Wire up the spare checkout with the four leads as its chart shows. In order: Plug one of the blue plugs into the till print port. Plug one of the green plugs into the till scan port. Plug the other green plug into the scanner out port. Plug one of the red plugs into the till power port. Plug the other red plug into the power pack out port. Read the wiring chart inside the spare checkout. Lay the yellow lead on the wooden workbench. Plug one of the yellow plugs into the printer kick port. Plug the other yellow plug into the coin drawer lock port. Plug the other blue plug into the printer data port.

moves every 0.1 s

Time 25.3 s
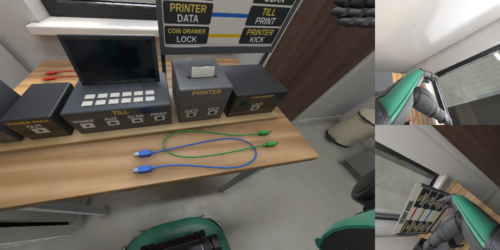C553 R576500326404503526525541588096t515488623i521606624m504606625r487607622l472604602e611567258 L419481309528492596594481471096t515512623i521394624m504394625r487393622l472396602e385551244 E488533

hold
Lm500502500
Li498500500m500519499r500511501l500502501
Li496500500m500544485r500542494l502524507
Li495500500m502555462r502563467l506554496
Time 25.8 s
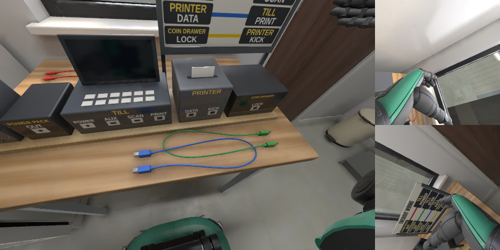C553 R576500326404503526525541588096t515488623i521606624m504606625r487607622l472604602e611567258 L419481309528492596594481471086t515512623i518395624m504428617r487423620l473411608e385551244 E488533

Lm502541456r503551448l507561468
Li498500500m502517469r502523457l505538455
Ll501511465
Lm500501494l500500486
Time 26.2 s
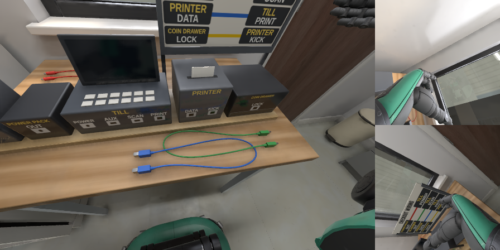C553 R576500326404503526525541588096t515488623i521606624m504606625r487607622l472604602e611567258 L419481309528492596594481471072t515512623i516395624m506456578r490460571l478462564e385551244 E488533

Lm500500496r500500498l500499494
Rm500498500 Lr500500498
Ri498500500m500481499r500489501l500498501 Lr500500498
Ri496500500m500456485r500458494l502476507 Lr500500498
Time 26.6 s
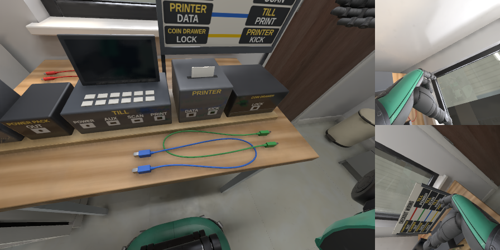C553 R576500326404503526525541588096t515488623i520606624m504594625r487599622l472602603e611567258 L419481309528492596594481471072t515512623i515395624m506456575r490461568l478461560e385551244 E488533

Ri495500500m502445462r502437467l506446496 Lr500500498
Rm502459456r503450447l507439468
Ri498500500m502483469r502477457l505462455 Lr500499499
Rl501489465
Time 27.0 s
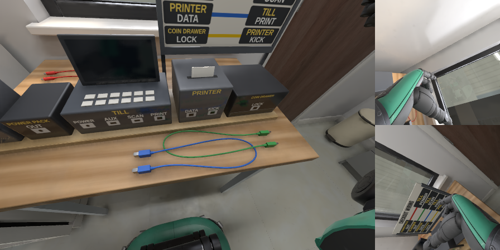C553 R576500326404503526525541588071t515488623i516605624m506544579r490540572l479538570e611567258 L419481309528492596594481471072t515512623i515395624m506456575r490460567l478461560e385551244 E488533

Rm500499494l500500486
Rm500500496r500500498l500501494
Rm500500497r500500498 E506501
Rr500500498 E519503
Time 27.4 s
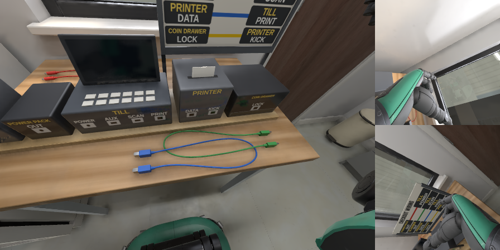C553 R576500325404503527526541588072t515488623i515605624m506544575r490539569l478539560e612567257 L419481309528492596594481471072t515512623i515395624m506456575r490460567l478461560e385551245 E488533

Rr500500498 E529505
E526505
Rr500500498
Rr500501499
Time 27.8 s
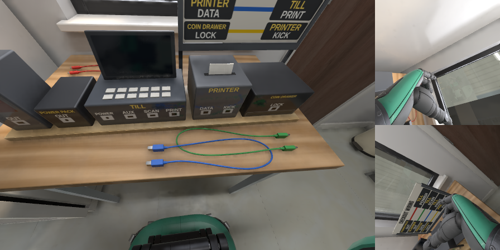C554 R585499318407503536534541585072t515488623i515605624m506544575r490539567l478539560e614567247 L427480316537492593591481462072t515512623i515395624m506456575r490460567l478461560e387550256 E494534

Rr500501499
hold
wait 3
B494501500
B483504500
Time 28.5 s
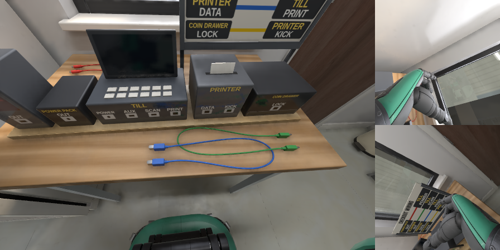C554 R585500318407503536534541584072t515488623i515605624m506544575r490540566l478539560e614566246 L428480317537493592590481462072t515512623i515395624m506456575r490460567l478461560e387550256 E494534

B469508500
B457511500
R499497495 B446513501
B439514501
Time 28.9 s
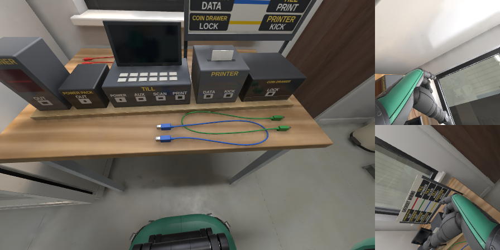C554 R585499318407503536534541585072t515488623i515606624m506544575r490540566l478539560e615567249 L428480317537492592590481462072t515512623i515395624m506456575r490460567l478461560e388550259 E494534

B435515500
B434515500
L500499499 B436515501
B441514501
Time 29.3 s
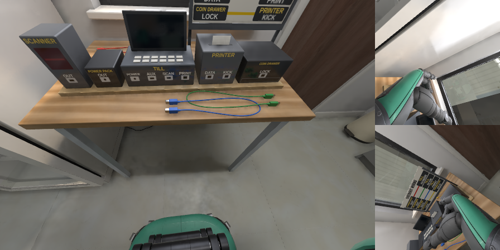C554 R585499318407502536534541585072t515488623i515606624m506544575r490540566l478539560e615567250 L428480317537492592590481462072t515512623i515395624m506456575r490460567l478461560e388550260 E494534

B449513500
B460510500
B473506500
B487503500
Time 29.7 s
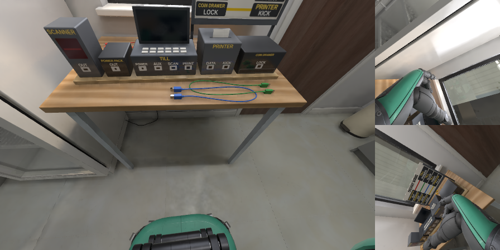C554 R585499318407503536534541585072t515488623i515606624m506544575r490540566l478539560e614567248 L428480316537492592590481462072t515512623i515395624m506456575r490460567l478461560e388550258 E494534

hold
hold
hold
hold
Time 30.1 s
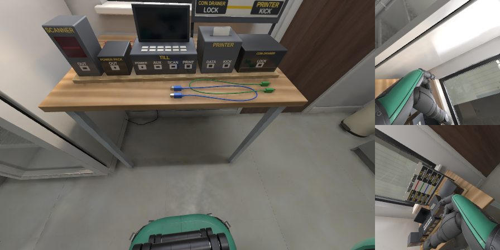C554 R585499318407503536534541585072t515488623i515606624m506544575r490540566l478539560e614567246 L428480317537492592590481462072t515512623i515395624m506456575r490460567l478461560e387550256 E494534

hold
hold
hold
R500498499 L500498499
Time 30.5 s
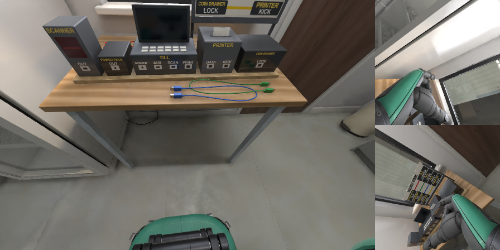C554 R585499318407503536534541585072t515488623i515606624m506544575r490540566l478539560e614567246 L428480317537492592590481462072t515512623i515395624m506456575r490460567l478461560e387550256 E494534

R500491497e500492498 L500491497e511500507
R500483497501500500500e500484495 L500483496501500500500e519497510
R501475497e500475493 L500475496e523492509
R501472497e501472493 L501472497e524487508
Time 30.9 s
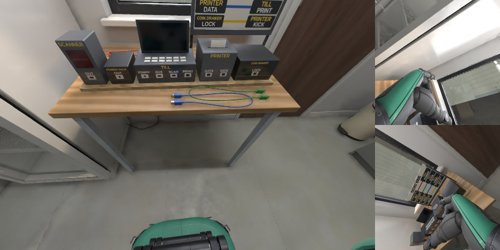C552 R585499320407502536534540585072t515488623i515606624m506544575r490540566l478539560e614569249 L427480319538491592590481461072t515512623i515394624m506456575r490460567l478461560e393556263 E494534

R500470498e501469493 L500470498e523483506
R500475500e499473493 L500475500e519484500
R500477501500500500500e498475493 L500477501e517485498
R500478501e498475493 L500478501e517485497
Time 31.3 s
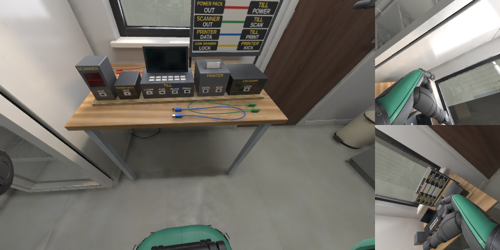C548 R585502326407502536533540585072t515488623i515606624m506544575r490540566l478539560e613570253 L427482325537491592590481462072t515512623i515394624m506456575r490460567l478461560e401562270 E494534

R500478500e499475493 L500478501e517485496
R500478500e499475493 L500478500e517485496
R500477501e499475494 L499478500e518484497
R500478501e499475494 L499478501e519485497
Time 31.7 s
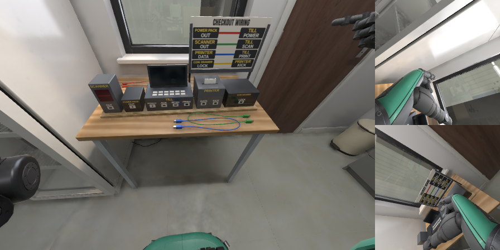C545 R584505332407502535533540585072t515488623i515606624m506544575r490540566l478539560e613572256 L426486330537492592590481462072t515512623i515394624m506456575r490460567l478461560e407568274 E494534

R500479501e499476494 L500479502e521485498
R499481502e499477494 L500481503e525486499
R499485502499500500500e497480495 L500485502e527490498
R500491502e496486495 L500491503e528495497
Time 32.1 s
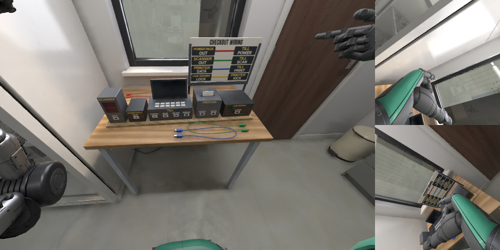C543 R583509338406502535533541585072t515488623i515606624m506544575r490540566l478539560e611573258 L426489336537492592590481462072t515512623i515394624m506456575r490460567l478461560e416573278 E494534

R500497502 L500498502499500500500e522500499
Le512502501
hold
hold
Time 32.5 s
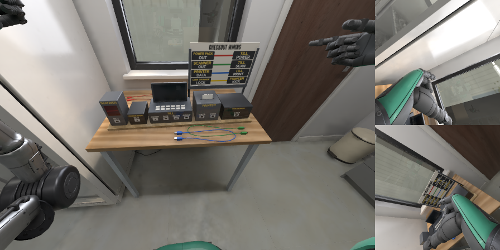C542 R583511339406502535533541585072t515488623i515606624m506544575r490540566l478539560e610574258 L425492337537493592590481462072t515512623i515394624m506456575r490460567l478461560e422576278 E494534

hold
hold
L500499500500499501500
L498501502500499505500
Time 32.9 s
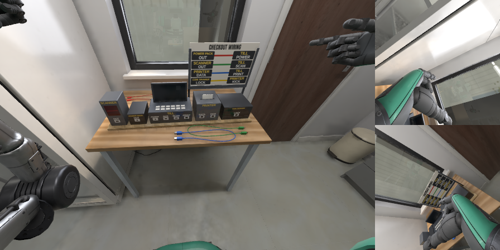C542 R583511339407502535533541585072t515488623i515606624m506544575r490540566l478539560e611574259 L425492338537493593591482463072t515512623i515394624m506456575r490460567l478461560e422575279 E494534

L496503505500498511500
L495506508500496518500
L494509510500495525500
R500499499 L495514513500495532500
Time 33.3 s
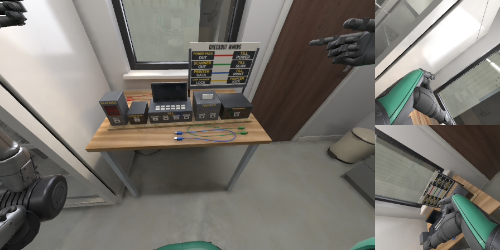C542 R583511339406502535533541585072t515488623i515606624m506544575r490540566l478539560e611574258 L423495341533503594594508467072t515512623i515394624m506456575r490460567l478461560e416578274 E494534

L495518515499494539500
L498523517498494545500
L500529517497495550500e465508460
L504535517497496553500e465504456
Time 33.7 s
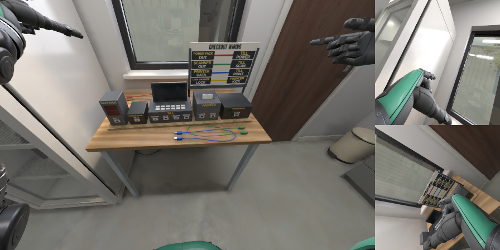C542 R583511339406502535533541585072t515488623i515606624m506544575r490540566l478539560e611574258 L422506348517522596573562472072t515512623i515394624m506456575r490460567l478461560e402582260 E494534

L507539515498498555500e465498453
L511543513498501556500
L515550510498504557500
L520557505499508556500
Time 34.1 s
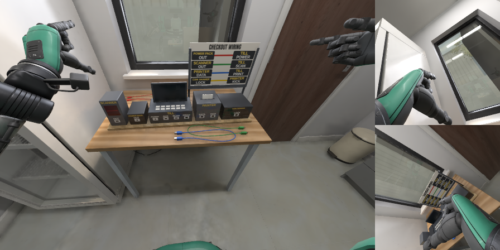C542 R583511339406502535533541585072t515488623i515606624m506544575r490540566l478539560e611574258 L426525353497530595507595470072t515512623i515394624m506456575r490460567l478461560e388579242 E494534

L524565500498513555500
L527575493496518553500
L526582486494521551500
L524588476492525548500
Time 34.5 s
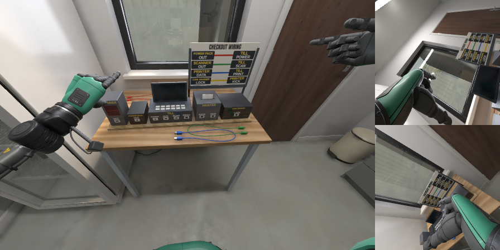C542 R583511339406502535533541585072t515488623i515606624m506544575r490540566l478539560e611574258 L436556349498532595436572474072t515512623i515394624m506456575r490460567l478461560e378569227 E494534

L518590468490527544500
L512588460488528539500
L506582455487527534500e489463491
L500572453487526530500e492467495
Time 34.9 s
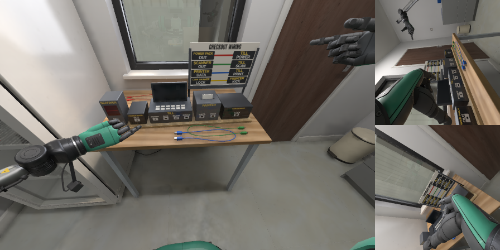C542 R583511339406502535533541585072t515488623i515606624m506544575r490540566l478539560e611574258 L441590332511548587403525499072t515512623i515394624m506456575r490460567l478461560e373554220 E494534

L495562454487523524500
L492549458488520519500
L492536465490515514500
L493523476493511510500
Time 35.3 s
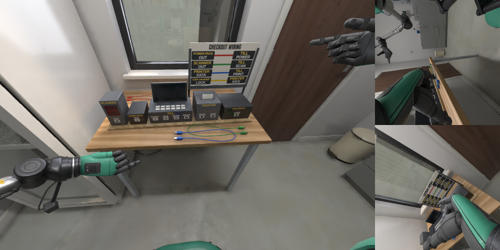C542 R583511339407502535533541585072t515488623i515606624m506544575r490540566l478539560e611574258 L439610316518563575402502522072t515512623i515394624m506456575r490460567l478461560e371545220 E494534

L496512486496506505500
hold
hold
hold
hold
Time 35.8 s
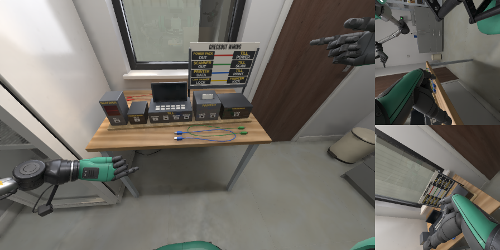C542 R583511339407502535533541585072t515488623i515606624m506544575r490540566l478539560e611574258 L438612314519565573403500526072t515512623i515394624m506456575r490460567l478461560e371543220 E494534

hold
hold
L500499500
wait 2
R485505502501497495500t500501500i500499500
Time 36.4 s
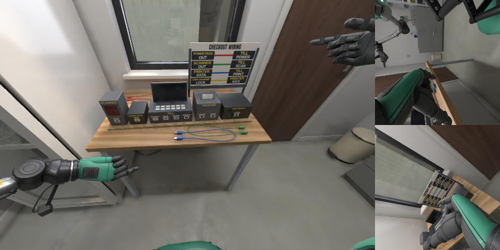C542 R583511339406503535533541585072t515488623i515605624m506544575r490540566l478539560e611574258 L438612314519565573403500525072t515512623i515394624m506456575r490460567l478461560e371543220 E494534

R470511504503494491500t500506502i500494502
R457516506504491487500t500512501i500489501
R453519507505490486500t500515501i500485501
R453523508505490485500i500488500
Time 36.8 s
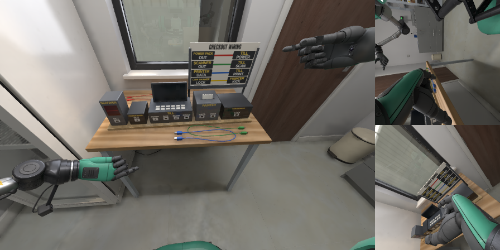C542 R566518341405518524529530591051t515502625i516591626m506544575r490540566l478539560e610574260 L438612314519565573403500525072t515512623i515394624m506456575r490460567l478461560e371543220 E494534

R455528509505491486500t500510500i500490500
R457532510504491487500t500512500i500488500
R458535511504492488500t500512500i500489500
R460536512504492488500t500510500i500489500
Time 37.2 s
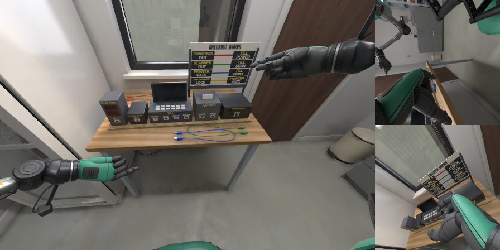C542 R549532345407534514522520595031t515515625i516577626m506544575r490540566l478539560e608575261 L438612314519565573403500525072t515512623i515394624m506456575r490460567l478461560e371543220 E494534

R462538513504493489500t500509500i500488500
R465540513504493489500t500509500i500495500
R467542514503494490500t500509500i500494500
R468543514503494490500t500503499i500493499m500500499r500500499l501500499
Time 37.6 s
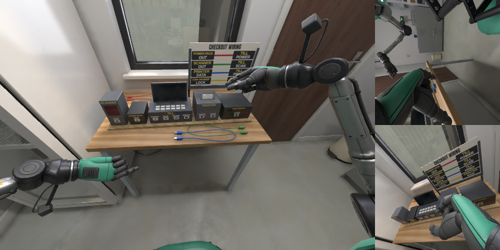C542 R535549350412547506514513598016t515525625i516569626m506544575r490540566l478539560e605578264 L438612314519565573403500525072t515512623i515394624m506456575r490460567l478461560e371543220 E494534

R469543515503494491500t501513496i502481495m500500497r500500497l501500498
R469543515503494491500t500503499i500496499m500499500r500500499l501500500
R470544515503494491500t501512497i501492497m500500499r500500499l500500499
R470545515503495492500t499495502i498510503m500500502r500500502l500500501
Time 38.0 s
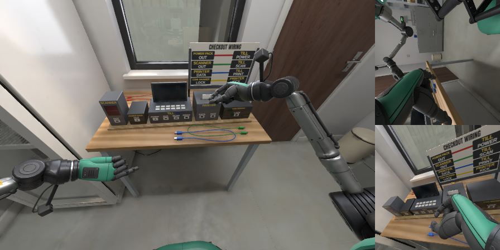C542 R523566356418558500506508600001t516534622i517557623m506543573r490540565l479539559e599581268 L438612314519565573403500525072t515512623i515394624m506456575r490460567l478461560e371542220 E494534

R472546515503495492500r500500501
R473546516503496492500m500500501
R475546516503496492500
R475547516503496493500
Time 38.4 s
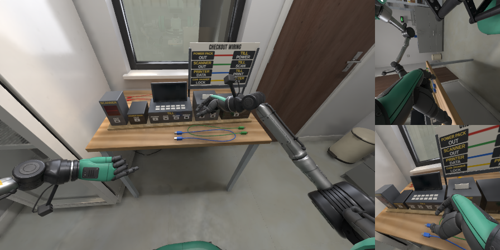C542 R512585362425566497500504600012t515527624i515566626m506544574r490540566l479539560e591585271 L438612314519565573403500525072t515512623i515394624m506456575r490460567l478461560e371542220 E494534

R476548516502496493500
R475548516502496493500
R476546516503496493500
R478541514503496493500
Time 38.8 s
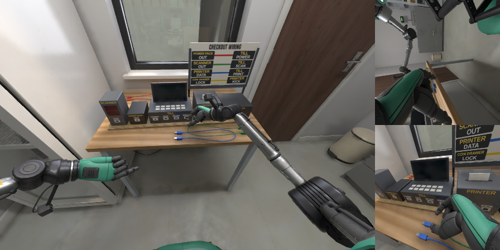C542 R503604368432573494493501600013t515527624i515566626m506544574r490540566l479539560e582588275 L438612314519565573403500525072t515512623i515394624m506456575r490460567l478461560e371542220 E494534

R483533512502497495500
R491520507501499497500
hold
hold
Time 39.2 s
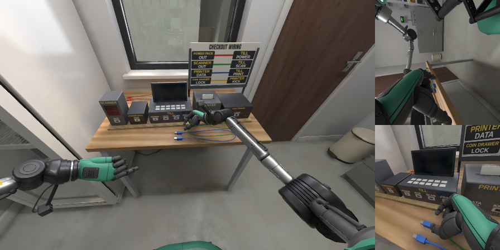C542 R499611370435575494491500600013t515527624i515566626m506544574r490540566l479539560e577588277 L438612314519565573403500525072t515512623i515394624m506456575r490460567l478461560e371543220 E494534

R500499500
hold
R496504499500501500500
R489511495500502500500
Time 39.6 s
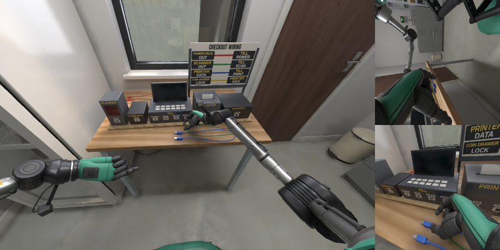C542 R498612370435576494492500600013t515527624i515566626m506544574r490540566l479539560e577589277 L438612314519565573403500525072t515512623i515394624m506456575r490460567l478461560e371543220 E494534

R485517493500503500500
R486517494
R491515496500502500500
R496513499
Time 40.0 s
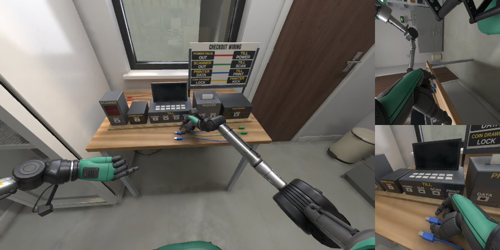C542 R493619368435575496495500600013t515527624i515566626m506544574r490540566l479539560e573591275 L438612314519565573403500525072t515512623i515394624m506456575r490460567l478461560e371543220 E494534

R500510500
R500505500
R500501499
hold
hold
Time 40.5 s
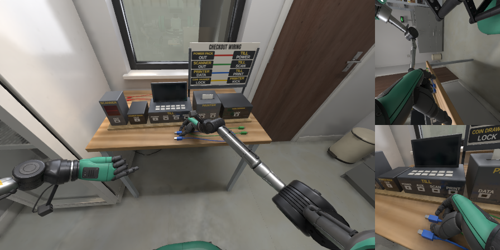C542 R493621368434575496495500600013t515527624i515566626m506544574r490540566l479539560e573592274 L438612314519565573403500525072t515512623i515394624m506456575r490460567l478461560e371543220 E494534

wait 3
R500500500
R500501500
hold
R500501500
hold
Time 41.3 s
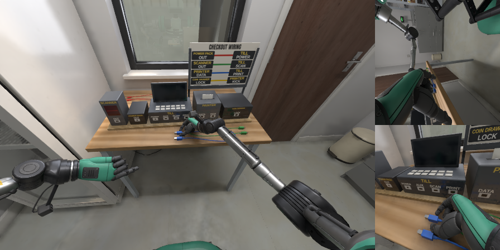C542 R493621368435575496495500600013t515527624i515566626m506544574r490540566l479539560e573592274 L438612314519565573403500525072t515512623i515394624m506456575r490460567l478461560e371543220 E494534

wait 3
R500500500
hold
R500501500
hold
hold
Rt500504500i500496500
Rt500506500i501494500
Ri501493500
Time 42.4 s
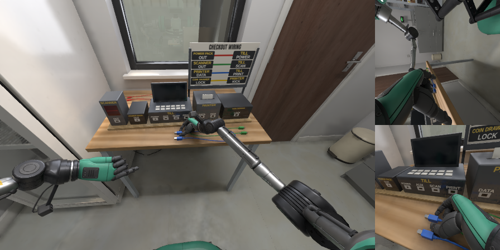C542 R493622368434575496495500600008t516530625i515563626m506543574r490540566l479539560e573592274 L438612314519565573403500525072t515512623i515394624m506456575r490460567l478461560e371543220 E494534

Rt499505500i500493500
Rt499505500i500493500
Rt499501499i500497499
R500502500t500508497i502491496m500500499r500500499l500500499
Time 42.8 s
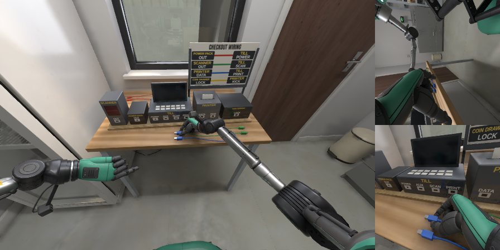C542 R493622368434575496495500600003t516532625i516558627m506543574r490540566l479539560e573592274 L438612314519565573403500525072t515512623i515394624m506456575r490460567l478461560e371543220 E494534

R500503500t501514495i503485494m500500497r500500497l500500497
Rt500516495l501500497
Rt500517494i502485494m500500497r500500497
R500503500t500518494i502484493m500500497r500500497l501501498
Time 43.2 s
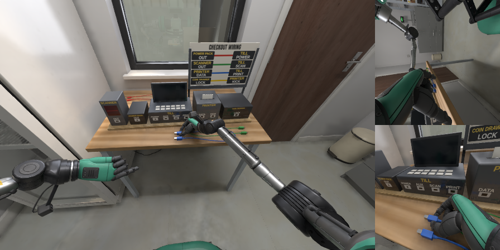C542 R493622368434575496495500600002t517533624i516557626m506544571r490540563l479539557e573592274 L438612314519565573403500525072t515512623i515394624m506456575r490460567l478461560e371543220 E494534

Rt500519494i503483493m500500497l501500498
Rt500518494m500500497r500500497l500500498
R500504500m500500497r500500497l500500498
hold
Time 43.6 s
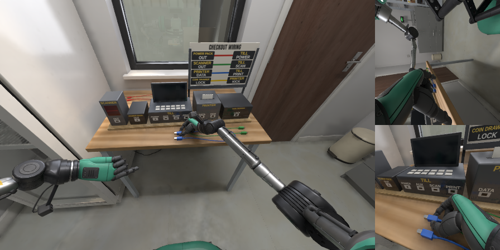C542 R493622368434575496495500600002t517533624i518557626m506544567r490540560l479540554e573592274 L438612314519565573403500525072t515512623i515394624m506456575r490460567l478461560e371543220 E494534

Rm500500497r500501498l500501498
hold
hold
R499492500499502499500m500501498r500501499l500501499 L499497508501496497500
R499481500497505499500 L499494515502492494500
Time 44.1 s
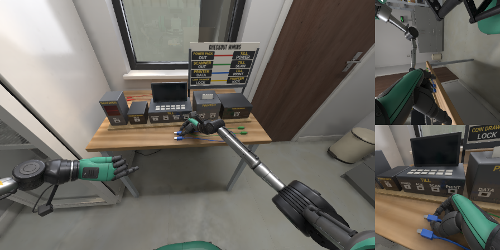C542 R493622368435576496496501600002t516533624i518557626m506544564r490541557l478541552e573592274 L438611315519565574403501524072t515512623i515394624m506456575r490460567l478461560e371543220 E494534

R500474500494509501500t500516495i500485494r500501499l500501499 L498492521503489492500
R502477498491510502500t502510497i500490496r499501499 L498492522504488491500
R502483497488512502500t503508498i500492497 L498491523505487490500
R503486498486513503500t503510497i502490497r500501499 L498491524505487490500
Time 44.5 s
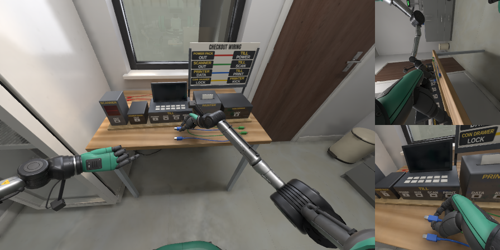C542 R494613368433574497509512599003t516533624i516557626m506545563r490542556l478542551e571592275 L437608323514559579401512508072t515512623i515394624m506456575r490460567l478461560e372551219 E494534

R503489498485513504500t502509497i501491497r500501499 L498491524505487490500
R503489499485513504500t501508498 L498491525505486491500
R503490498485513503500i501491497 L499491524505486491500
R503490498485513503500t501509498 L499491524504487490500
